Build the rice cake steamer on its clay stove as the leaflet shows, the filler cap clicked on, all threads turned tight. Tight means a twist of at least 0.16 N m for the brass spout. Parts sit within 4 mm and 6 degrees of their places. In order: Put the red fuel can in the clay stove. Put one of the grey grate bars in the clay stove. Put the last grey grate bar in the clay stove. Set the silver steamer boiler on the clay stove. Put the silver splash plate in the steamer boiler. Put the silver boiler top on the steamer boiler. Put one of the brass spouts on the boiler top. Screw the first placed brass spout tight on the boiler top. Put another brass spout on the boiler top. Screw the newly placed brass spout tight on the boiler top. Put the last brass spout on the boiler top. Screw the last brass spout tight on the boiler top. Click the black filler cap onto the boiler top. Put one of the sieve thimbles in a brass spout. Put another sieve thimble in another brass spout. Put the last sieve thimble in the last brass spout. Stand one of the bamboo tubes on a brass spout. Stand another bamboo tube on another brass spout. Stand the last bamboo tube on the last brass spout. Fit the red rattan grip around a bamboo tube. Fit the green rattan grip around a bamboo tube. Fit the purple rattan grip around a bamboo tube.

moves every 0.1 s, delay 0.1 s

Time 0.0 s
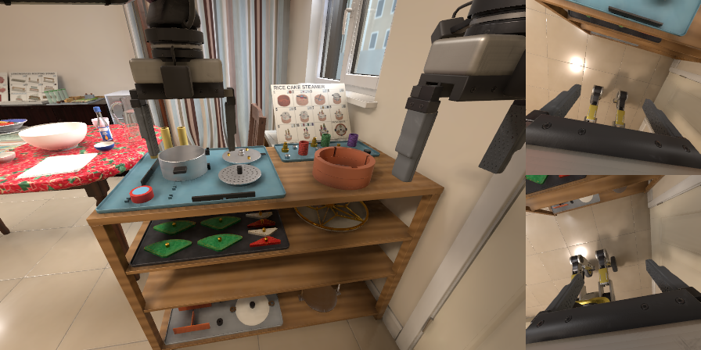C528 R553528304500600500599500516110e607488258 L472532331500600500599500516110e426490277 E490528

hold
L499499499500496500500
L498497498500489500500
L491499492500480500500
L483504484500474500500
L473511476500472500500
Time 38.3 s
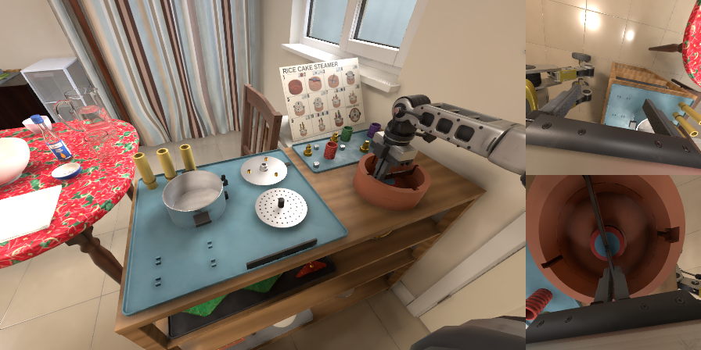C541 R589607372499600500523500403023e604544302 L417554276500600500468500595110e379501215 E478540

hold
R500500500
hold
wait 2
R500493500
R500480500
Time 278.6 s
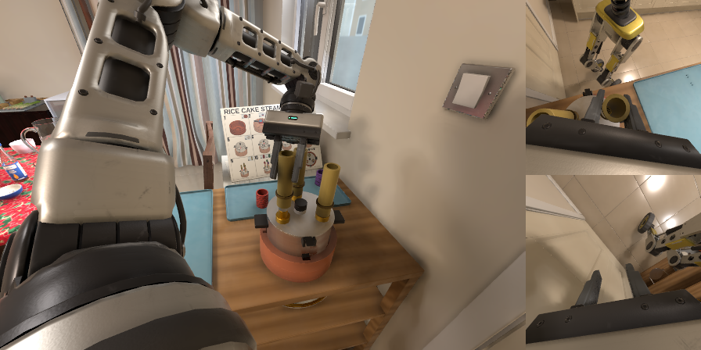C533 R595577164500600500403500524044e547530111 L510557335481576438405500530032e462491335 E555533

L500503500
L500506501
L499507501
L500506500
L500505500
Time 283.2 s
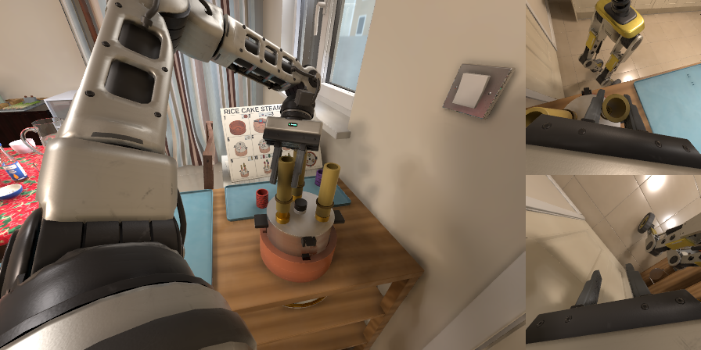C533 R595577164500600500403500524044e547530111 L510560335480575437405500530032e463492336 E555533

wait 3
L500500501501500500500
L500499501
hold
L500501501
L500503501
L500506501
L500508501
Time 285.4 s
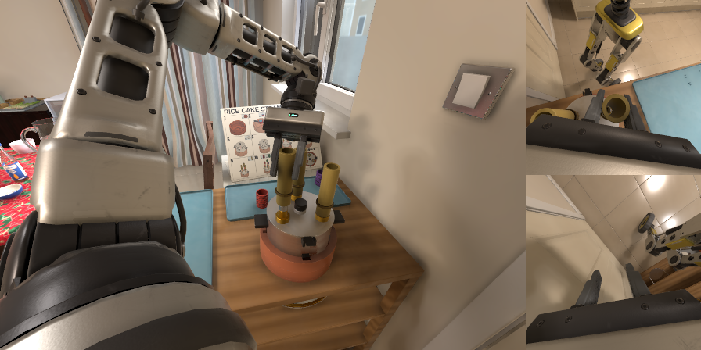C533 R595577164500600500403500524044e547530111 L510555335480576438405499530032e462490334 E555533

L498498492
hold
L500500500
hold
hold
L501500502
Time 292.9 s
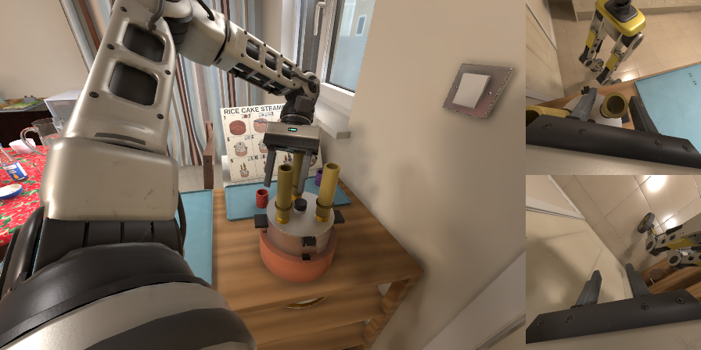C533 R595577164500600500403500524044e547530111 L510560335480575437405500530058e463491336 E555533

L499465504504501499500
L498467513512503496500
L494476526518505494500
L489494544518505494500
L485509557516504494500
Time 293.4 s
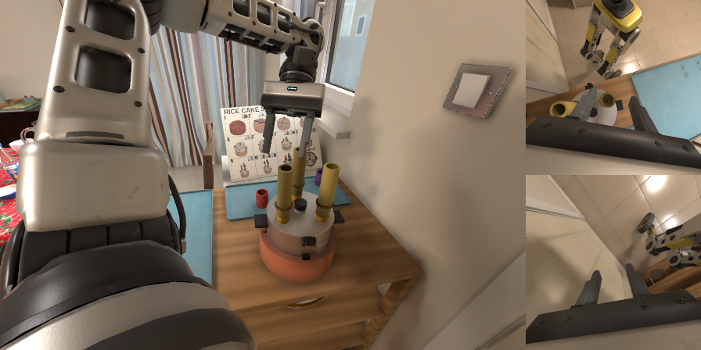C533 R595578164500600500403500524044e547530111 L508544344483587454406500535058e458486331 E555533

L484517561515504494500
L484518561515504494500
L485518561516504494500
L485522560517505493500
L486528557518505492500
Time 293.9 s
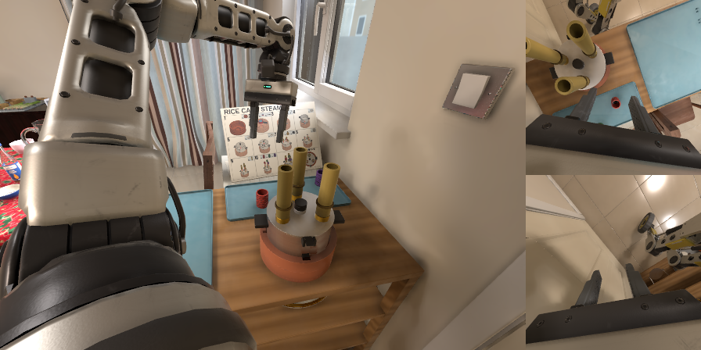C533 R595577164500600500403500524044e547530111 L501552373491597478409501541058e456492334 E555533

L489537548516504493500
L492548535510503496500
L495556521504501498500
L497561509
L499560502
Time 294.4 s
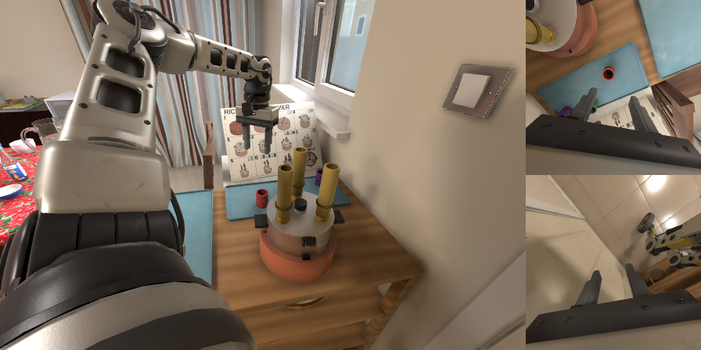C533 R595577164500600500403500524044e547530111 L496576395500600499411500546058e453505342 E555533

L500557499
L500547499
L500532500
L501517500
L500507500
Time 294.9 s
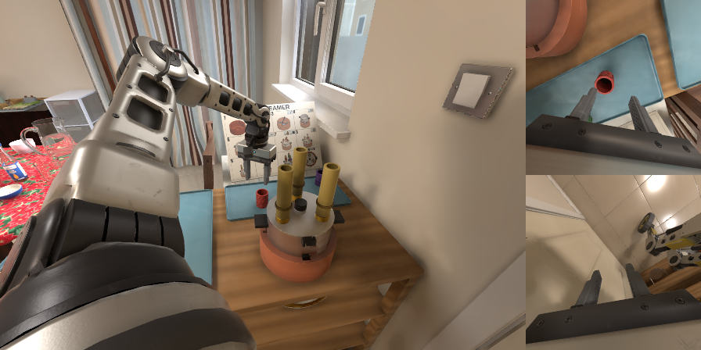C533 R595577164500600500403500524044e547530111 L496599395500600499411500546058e456512345 E555533

hold
L500500500
hold
L503503498
L510508494501501500500
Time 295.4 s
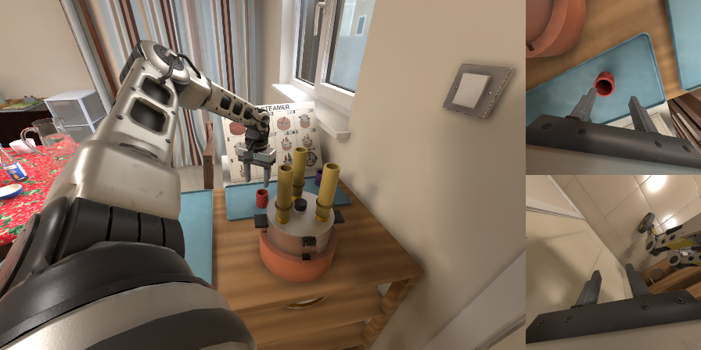C533 R595577164500600500403500524044e547530111 L496601395500600499411500546058e456513346 E555533

L513513493
L509517494
L504519497
L501520499
L501518500
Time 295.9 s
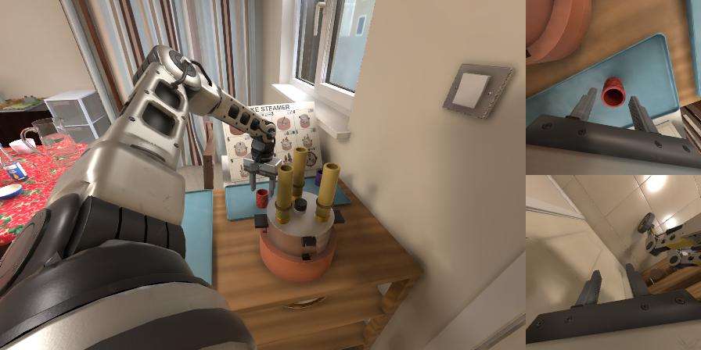C533 R595577164500600500403500524044e547530111 L500609392500600500412500547058e460515347 E555533

L500516500
L500512500
L500506500
hold
hold
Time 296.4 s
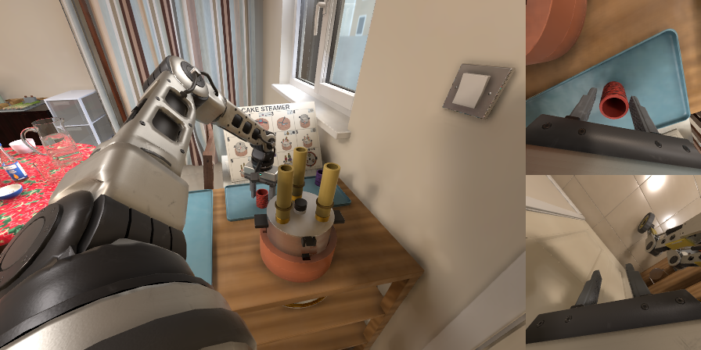C533 R595577164500600500403500524044e547530111 L500616392500600500412500547058e463518348 E555533

L500500500500500500460
L499500500500500500460
L500500500500500500460
hold
hold
hold
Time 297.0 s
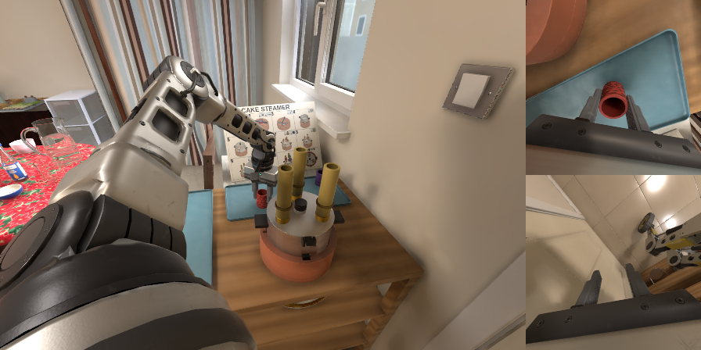C533 R595577164500600500403500524044e547530111 L500616392500600500412500547041e463518348 E555533

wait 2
L500499500
L500489500
L500475501
L500459500500501500500
L499449499500502500500
L500443497500503500500
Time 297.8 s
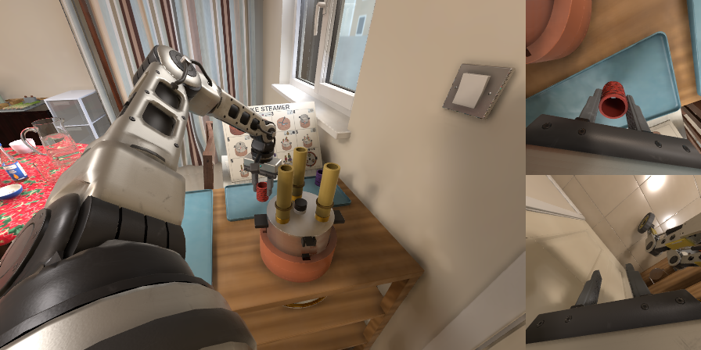C533 R595577164500600500403500524044e547530111 L500603393500600501412500548041e458511345 E555533

L501442494499503501500
L503443485499504501500
L505446476
L506450468500503500500
L507455462499503500500
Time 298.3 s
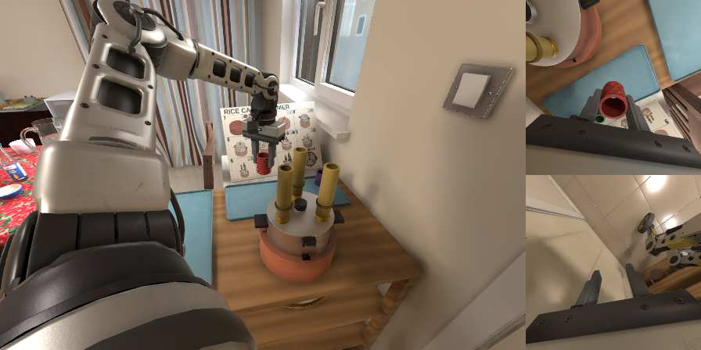C533 R595577164500600500403500524044e547530111 L502573385500600500415500552041e449497336 E555533

L507458458499503501500e485480480
L508460456499503501500
L509461454499503500500
L509461454499503500500
L509461454e493484480
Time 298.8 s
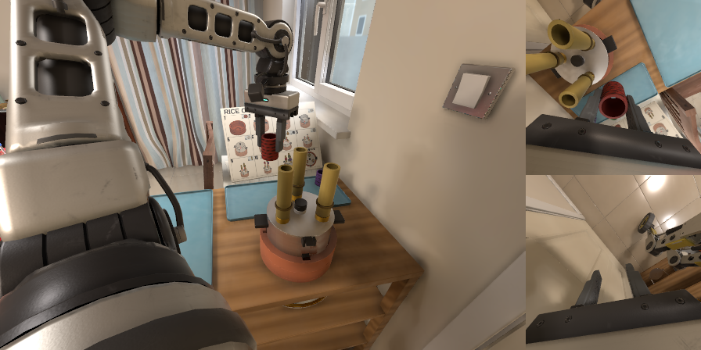C533 R595577164500600500403500524044e547530111 L505553365500600500418500557041e444489328 E555533

L509464454499502500500e493492487
L508478455500503500500e494495491
L508496458499503500500e495499496
L506510472499502500500e497507506
L503517488e497511510
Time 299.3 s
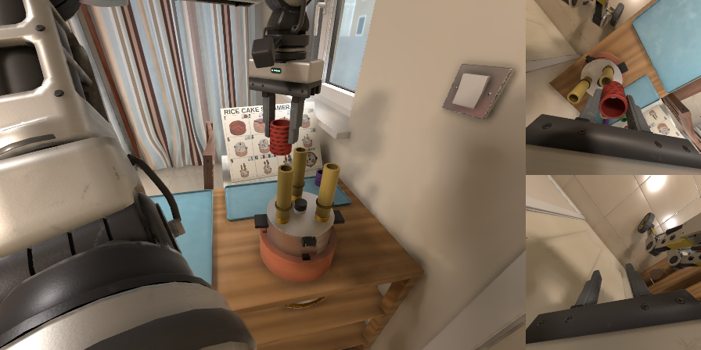C533 R595578164500600500403500524044e547530111 L509539341500600501420500561041e440484321 E555533

L501513497
L500505499
hold
hold
hold
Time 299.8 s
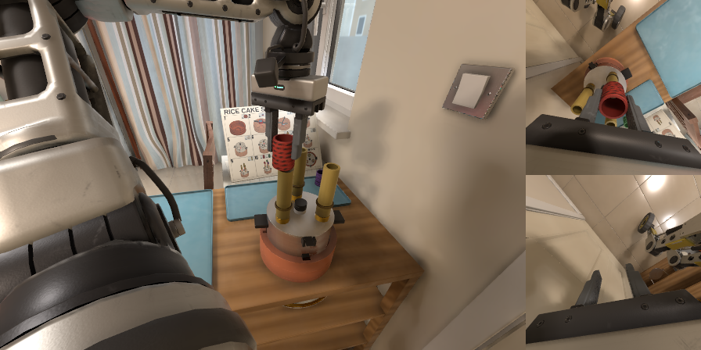C533 R595578164500600500403500524044e547530111 L510544338500600500421500561041e439487323 E555533

L501501502
L503502504
L504502504500500501500
L503501504
L503502503
L502503503
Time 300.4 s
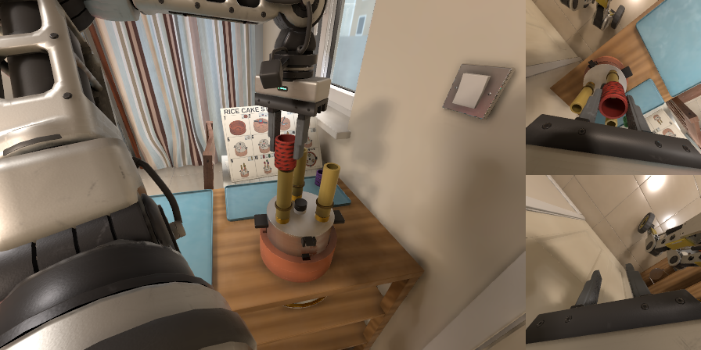C533 R595578164500600500403500524044e547530111 L511545339499600500421499561041e441486324 E555533

L501504502
L500505500
L500506500
L500506500
L500506500
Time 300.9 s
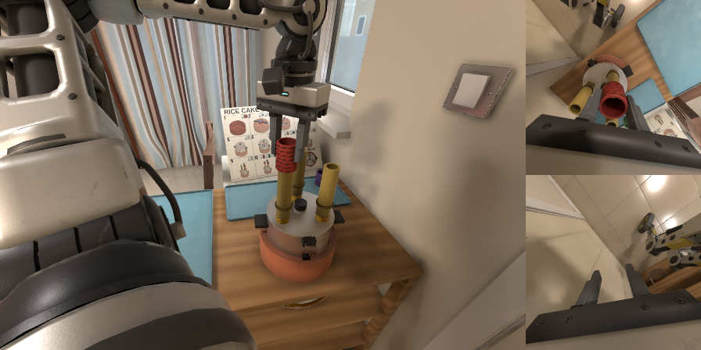C533 R595578164500600500403500524044e547530111 L512547340499600500421500561041e442487325 E555533

L500505500
L500505500
L500505500
hold
L500501500
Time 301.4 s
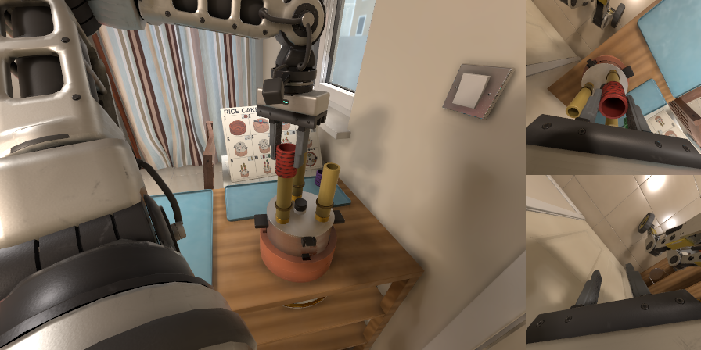C533 R595578164500600500403500524044e547530111 L511550340499600500421499561041e442487325 E555533

hold
hold
L500509500
L500519499
L500524499
L500523500
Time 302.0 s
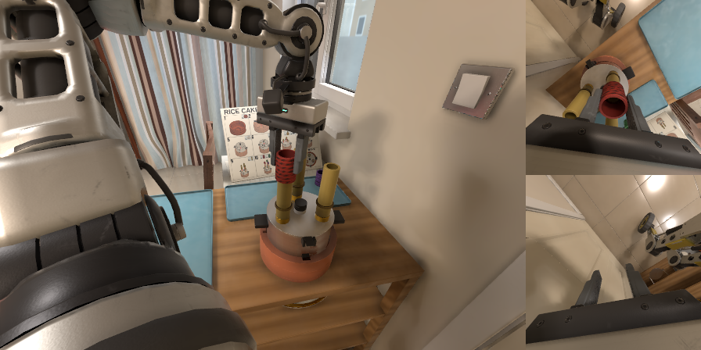C533 R595578164500600500403500524044e547530111 L512555340499600500421500561041e442489327 E555533

L500523500
L500523500
L500520500
L500515500
L500511499
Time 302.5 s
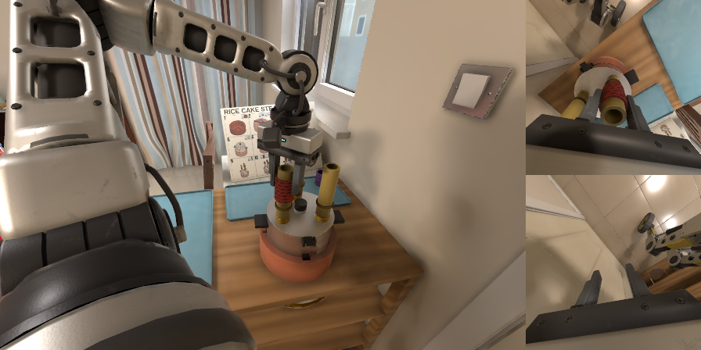C533 R595578164500600500403500524044e547530111 L512567340499600500421500561041e444491330 E555533

L500507500
L500504500
hold
hold
L500500500
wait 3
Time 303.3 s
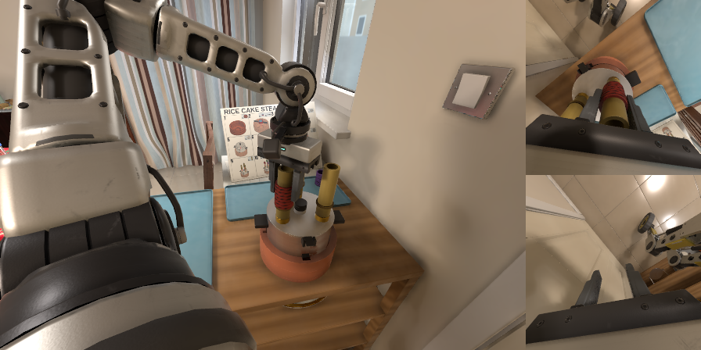C533 R595578164500600500403500524044e547530111 L512569340499600500421500561041e444492330 E555533

L500500500500500500517
hold
hold
hold
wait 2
L500495500
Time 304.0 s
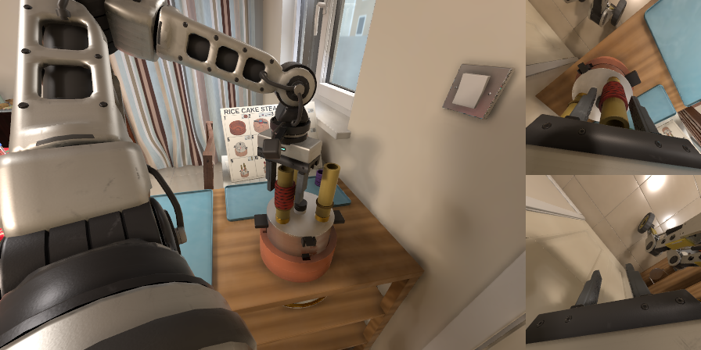C533 R595578164500600500403500524044e547530111 L512569340499600500421499561058e444492330 E555533

L500483500
L500472500
L500465500
L499462501502498499500
L499461503506493496500
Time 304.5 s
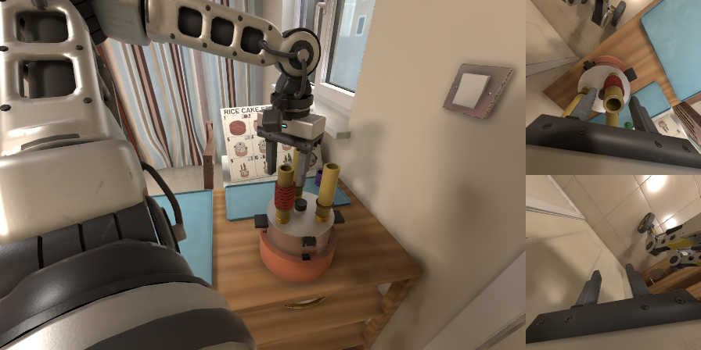C533 R595578164500600500403500524044e547530111 L511555340500600501420499560058e441488326 E555533

L492468508511488494500
L475484518516484493500
L459501526518482493500
L450512530517483494500
L447518531516485496500e460515467
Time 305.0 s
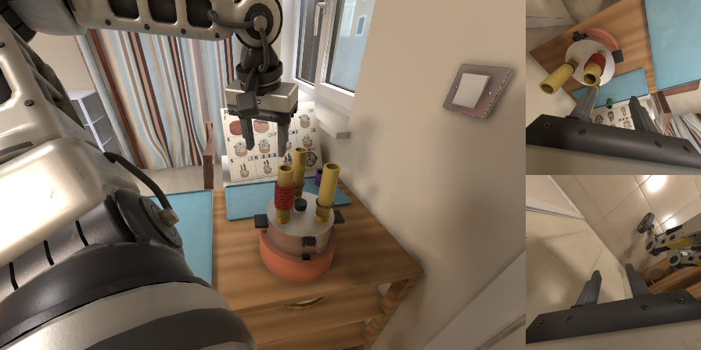C533 R595578164500600500403500524044e547530111 L496548350509595529406498535058e423492314 E555533

L446521531516485497500e465516466
L448525529517484498500e472517471
L455532526516485499500e478520482
L466535519513488500500e486515491
L481531510507494500500
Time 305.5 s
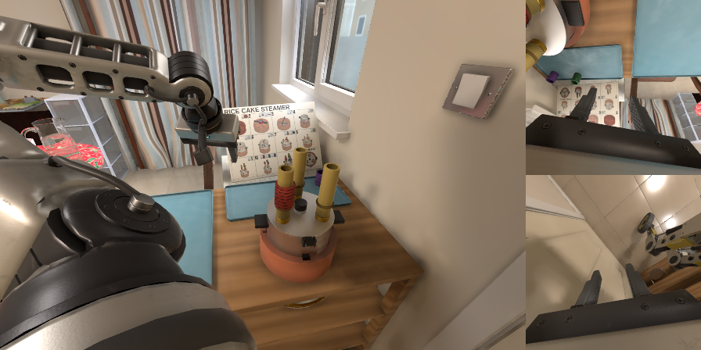C533 R595578164500600500403500524044e547530111 L473561364502584554401496510058e410500302 E555533

L492522503
L498512500
hold
hold
hold
R500499500 L500498500
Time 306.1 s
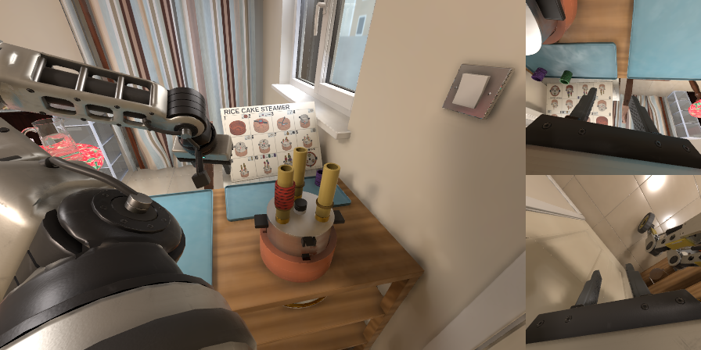C533 R595578164500600500403500524044e547530111 L470569365501582557400496507058e408502303 E555533

R500494500e500494500 L500493500e500494500
R500486500e500485500 L500486500e500486501
R500478500e500479500 L500479501e500479500
R500474500e501479500 L500474500e500478498
R500475500e501480500 L500475500e500479498
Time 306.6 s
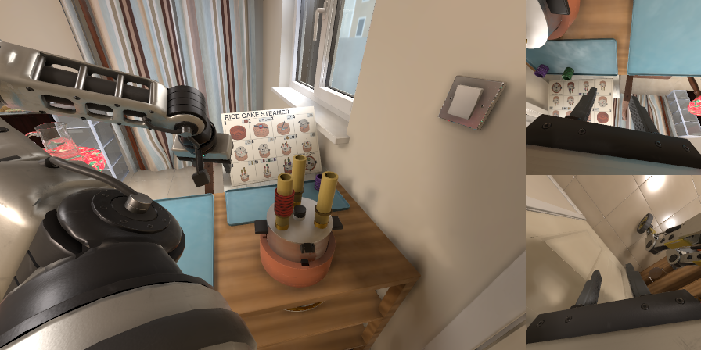C533 R595576164500600500403500524044e547530111 L470568365501582557400496507058e408502302 E555533

R500479500e500480500 L499479500e500480500
R500480500e500479500 L500480500e500479501
R500479500e500478500 L500479500e500478501
R500480500e500477500 L500480500e500478501
R500484500e499477500 L500484500e501479503
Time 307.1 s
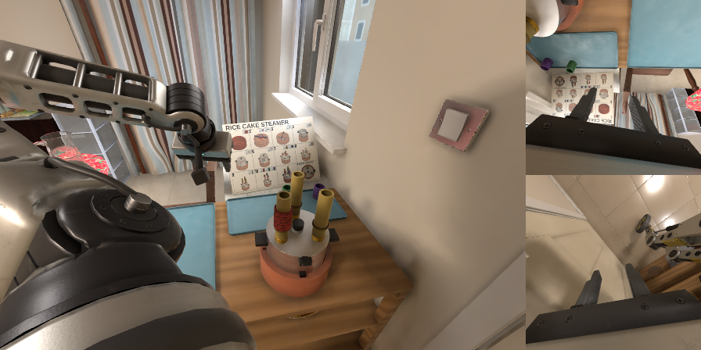C533 R595576164500600500403500524044e547531111 L470568366501582557400496507058e408502302 E555533

R500492500e499486500 L500492500
hold
hold
R500499500
hold
